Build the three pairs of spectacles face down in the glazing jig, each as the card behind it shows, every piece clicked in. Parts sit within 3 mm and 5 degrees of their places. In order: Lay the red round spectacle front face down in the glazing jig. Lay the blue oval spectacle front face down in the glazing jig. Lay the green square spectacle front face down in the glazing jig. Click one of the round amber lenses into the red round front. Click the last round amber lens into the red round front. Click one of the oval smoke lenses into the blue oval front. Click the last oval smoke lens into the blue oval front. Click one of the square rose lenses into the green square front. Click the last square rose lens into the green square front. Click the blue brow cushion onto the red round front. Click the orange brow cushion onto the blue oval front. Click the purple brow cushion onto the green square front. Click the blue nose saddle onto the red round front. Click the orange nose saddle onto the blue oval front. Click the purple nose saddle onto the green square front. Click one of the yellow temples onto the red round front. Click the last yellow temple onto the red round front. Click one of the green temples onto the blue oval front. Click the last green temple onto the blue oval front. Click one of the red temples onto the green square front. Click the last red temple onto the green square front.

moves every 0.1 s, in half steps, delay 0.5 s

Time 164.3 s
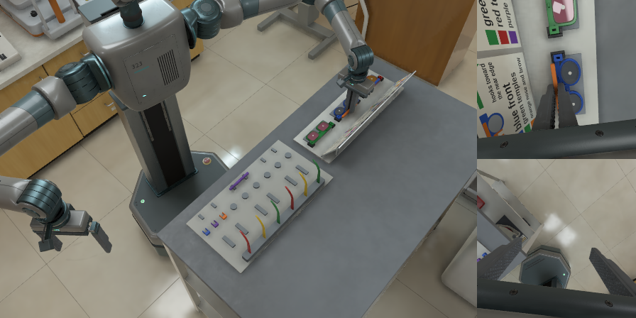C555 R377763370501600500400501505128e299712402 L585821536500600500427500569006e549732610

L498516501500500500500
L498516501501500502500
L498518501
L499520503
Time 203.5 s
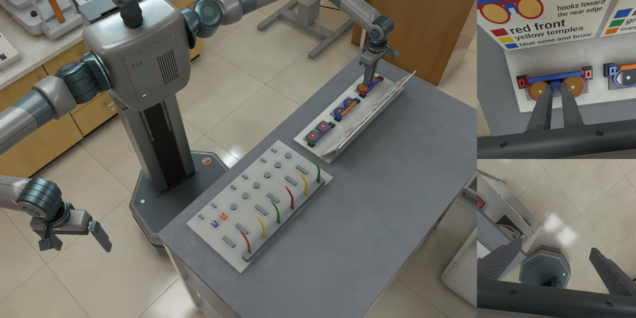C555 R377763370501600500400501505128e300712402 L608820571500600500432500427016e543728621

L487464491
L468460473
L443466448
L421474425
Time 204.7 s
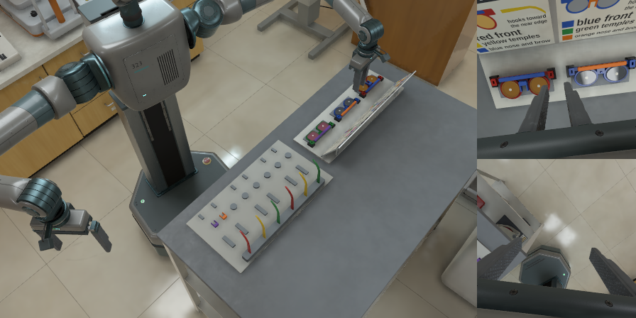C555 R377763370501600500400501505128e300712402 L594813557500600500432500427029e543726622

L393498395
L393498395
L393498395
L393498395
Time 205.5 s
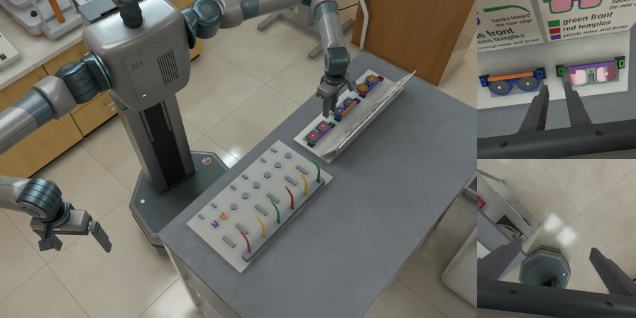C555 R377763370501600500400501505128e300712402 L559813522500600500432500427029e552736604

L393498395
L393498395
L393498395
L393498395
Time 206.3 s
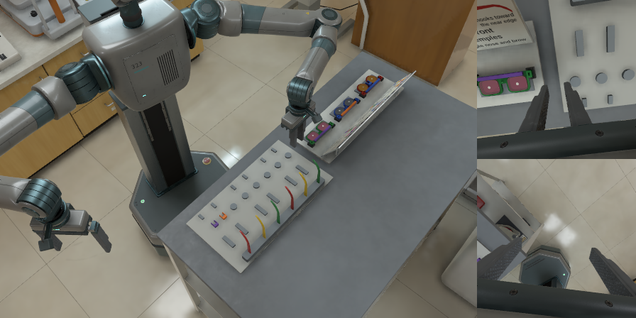C555 R377763370501600500400501505128e299712402 L528813490500600500432501427029e558747570

L394498397
L394498397
L394498397
L394500397
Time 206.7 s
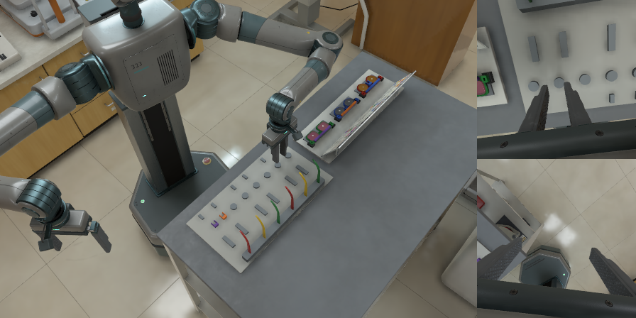C555 R377763370501600500400501505128e299712402 L512813474500600501432501427029e556753546

L394498397
L394500397
L396502400
L402508406
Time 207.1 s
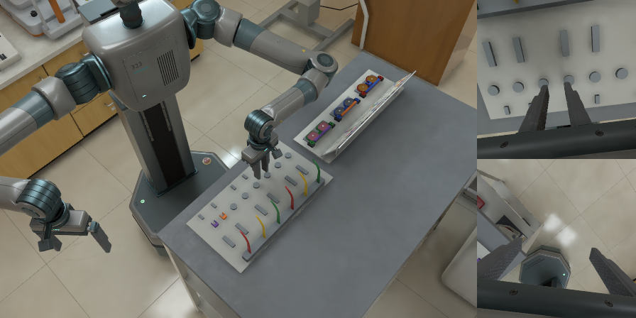C555 R377763370501600500400501505128e299712402 L496813457500600501432501427029e548755523

L419516421
L440524443e442506447
L464526466
hold
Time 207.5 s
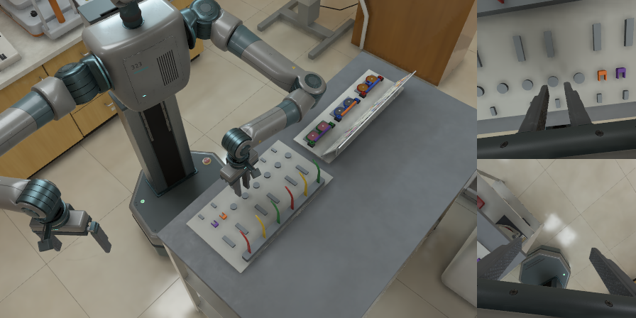C555 R377763370501600500400501505128e299712402 L479813440500600501432501427029e536757502

hold
L498502501498502501500
hold
hold
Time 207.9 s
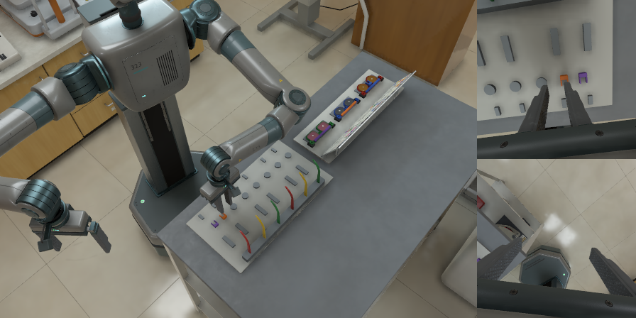C555 R377763370501600500400501505128e299712402 L465816426501600501432501427029e522758487

hold
L499508503
L499518503
L499526503
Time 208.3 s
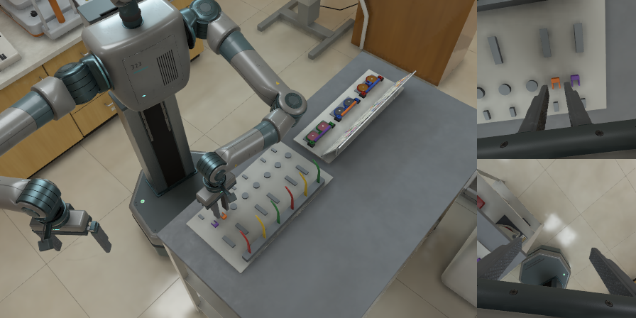C555 R377763370501600500400501505128e299712402 L463818425500600500432500427029e521759487

L501526502
L501522502
L501514502
L501508502
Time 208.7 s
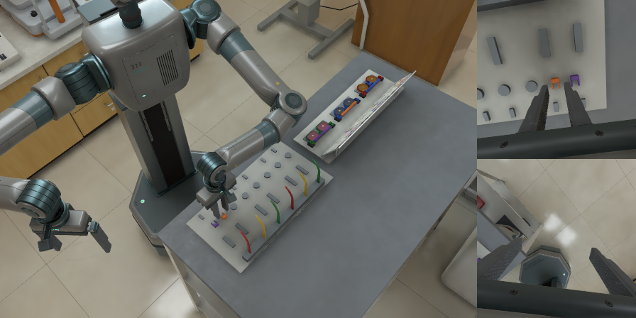C555 R377763370501600500400501505128e299712402 L463818425500600500431500428029e521759487

hold
hold
L499498503498500501471
hold
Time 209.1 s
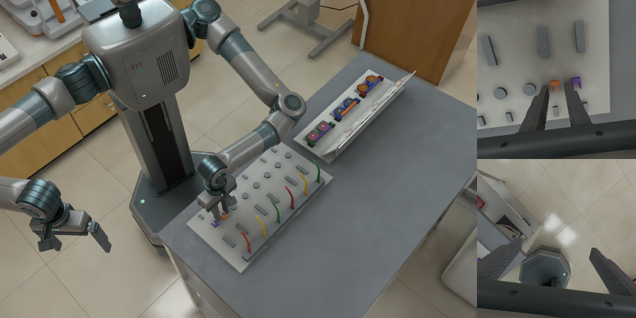C555 R377763370501600500400501505128e299712402 L463823425500600500431500428029e521761487

hold
hold
hold
hold
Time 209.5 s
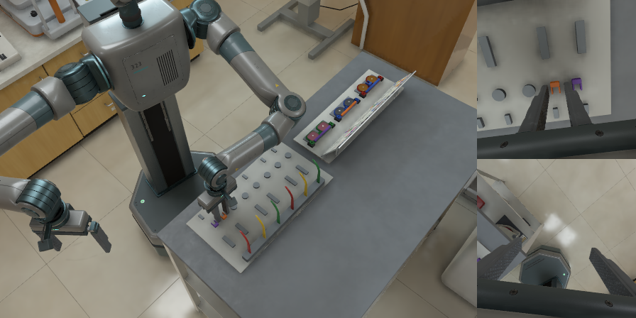C555 R377763370501600500400501505128e299712402 L463823424500600500431500428029e520762488

hold
hold
L503498505
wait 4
L499484503
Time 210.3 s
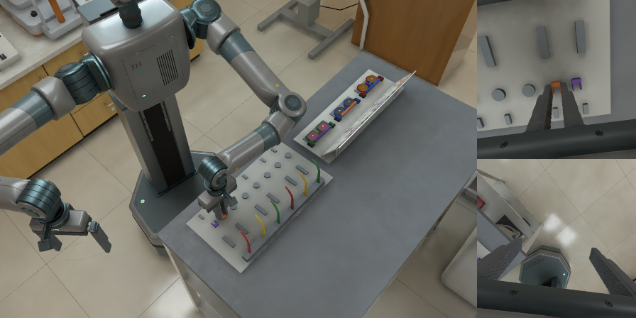C555 R377763370501600500400501505128e299712402 L463823424500600499431499428016e521762488

L503468505
L516450518
L535442537
L563450564
L585464588
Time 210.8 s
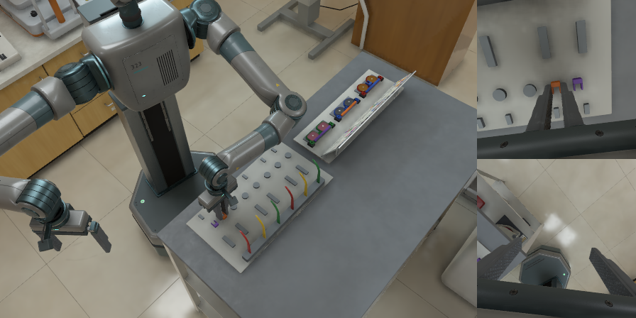C555 R377763370501600500400501505128e299712402 L464823425500600499431499428016e521762488

L602480603e591486601
L609490611
L610496612
L608498614
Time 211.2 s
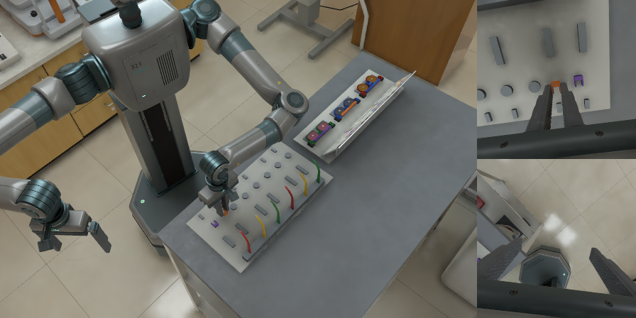C555 R377763370501600500400501505128e299712402 L465818426500600499431499428016e523759489

L610498612
L610498612
L611498614
L611498614502500499500
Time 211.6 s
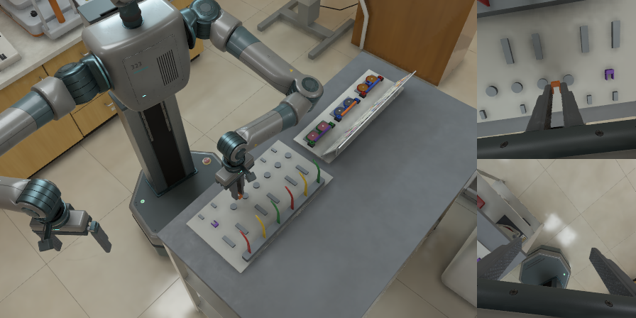C555 R377763370501600500400501505128e299712402 L480813440500600499431499428016e537757504

L611498614
L611498614e532468650
L611498614e524464653
L610498612e516458651
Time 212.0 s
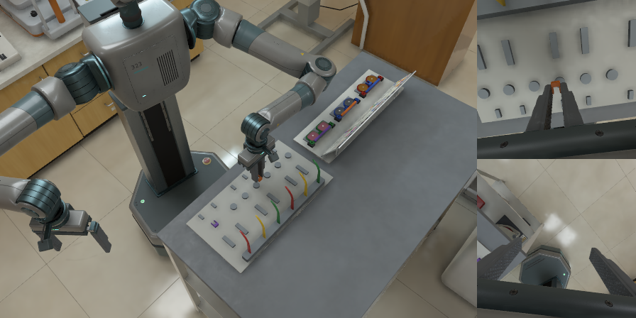C555 R377763370501600500400501505128e299712402 L497813457499600499431499428016e549756525

L610498612
L610498612502500499500
L610498612
L610498612
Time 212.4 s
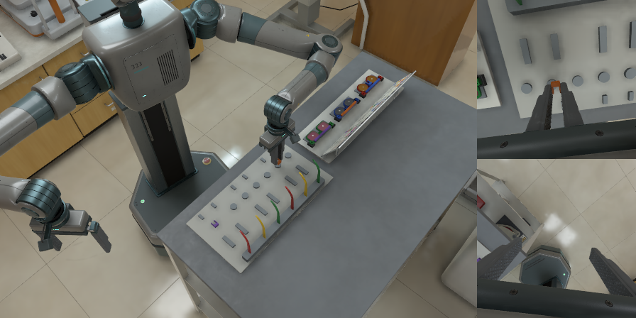C555 R377763370501600500400501505128e299712402 L514813475499600499431499428016e556753549

L610498612
L610498612
L611498614
L611498614
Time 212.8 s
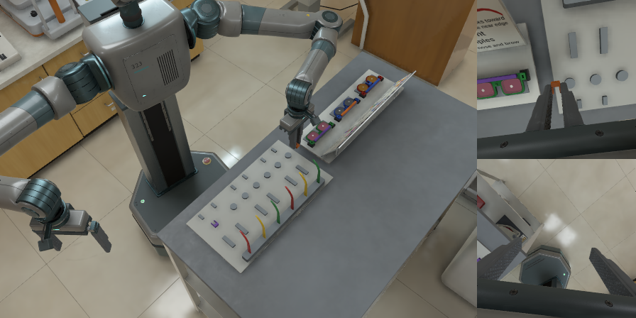C555 R377763370501600500400501505128e299712402 L531813492499600500431499428016e558746573

L610498612
L609498611
L604504607
L596510598
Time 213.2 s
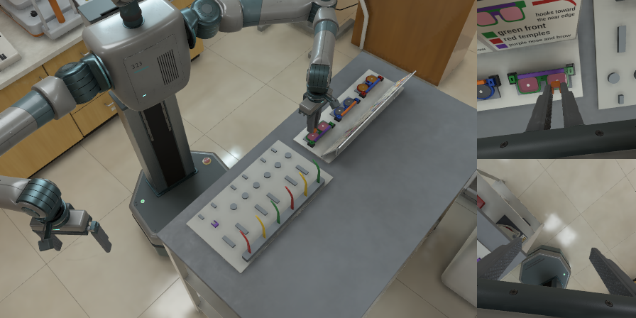C555 R377763370501600500400501505128e299712402 L548813509499600500431499428016e555740594

L577520579
L553524556
L530520533
hold
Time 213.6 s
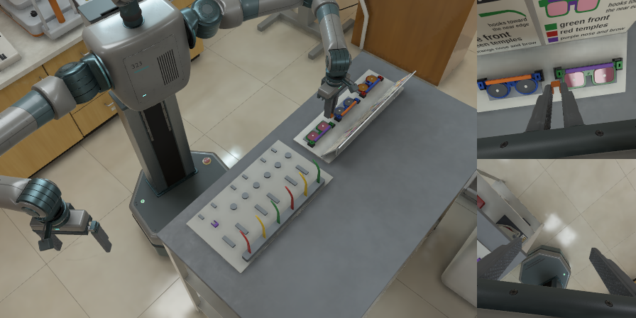C555 R377763370501600500400501505128e299712402 L566813526499600500431499428016e550734609

hold
hold
hold
hold
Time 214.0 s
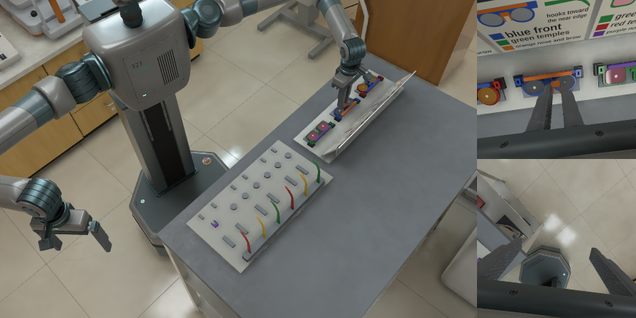C555 R377763370501600500400501505128e299712402 L579816540499600500431499428016e546731617

hold
L497498499
L494498499
hold
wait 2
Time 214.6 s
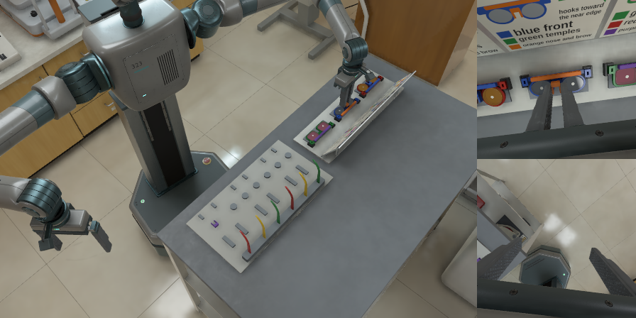C555 R377763370501600500400501505128e300712402 L581818541500600500431500428016e546731617

hold
L498502501
L498504501499498498500
L499508503
L498510501
L498512504
L498512501
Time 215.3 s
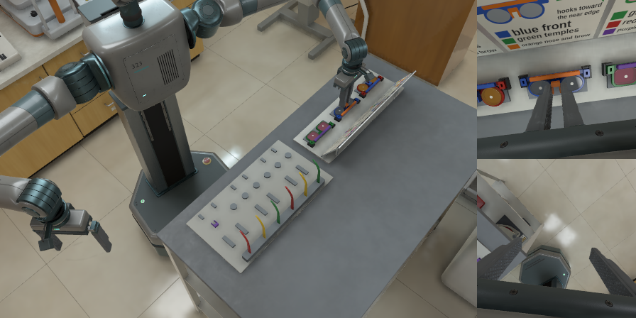C555 R377763370501600500400501505128e300712402 L580818541500600500431500428016e546731617

L498512501
L498514501
hold
hold
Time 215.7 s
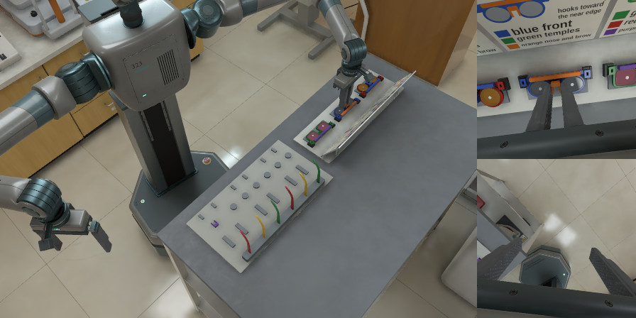C555 R377763370501600500400501505128e300712402 L580819541500600500432500427016e546731617

L498504501
L498498501
L498496501
hold
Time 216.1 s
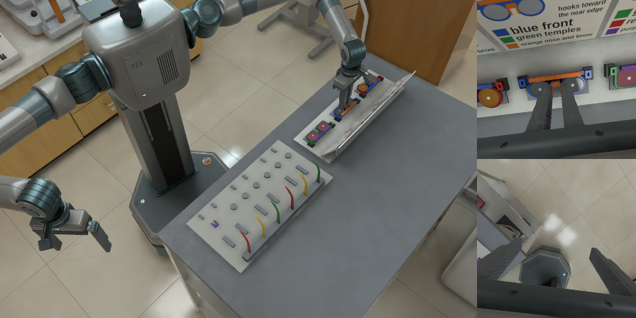C555 R377763370501600500400501505128e300712402 L580820541501600499432500427016e546731617

hold
hold
hold
hold
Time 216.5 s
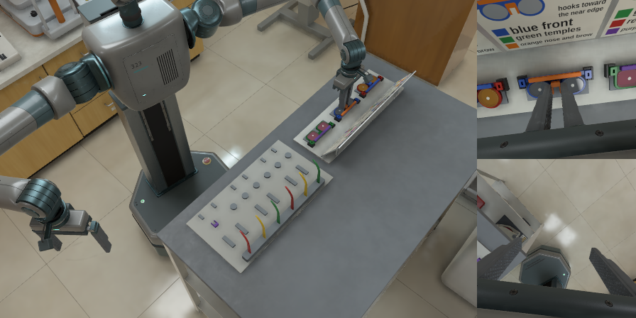C555 R377763370501600500400501505128e300712401 L580820541501600500432500427016e546731617

L498498501500500500510
L498498501500500500508
hold
hold
L498490501
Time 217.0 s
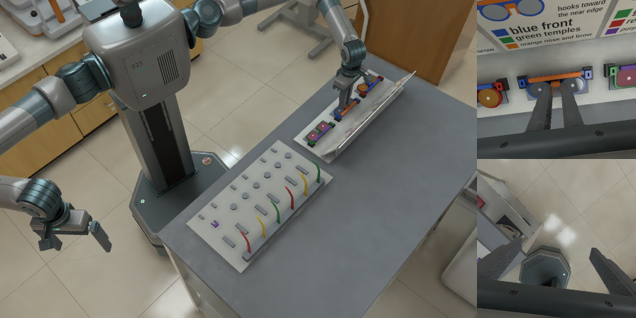C555 R377763370501600500400501505128e300712402 L580820541500600500432500427016e546731617

L498476501
L487464491
L468460473
L442466447
L419476421
